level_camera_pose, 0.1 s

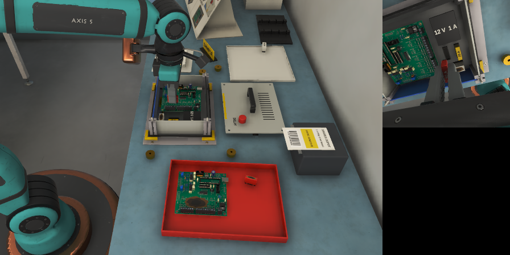R -52 576 700, 0 100 0, -7 0 -100, 7. Camera 671, 0 70 71, 100 0 0
R487644425500600500493500400007

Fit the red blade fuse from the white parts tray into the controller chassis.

R487655425500600499499499400000
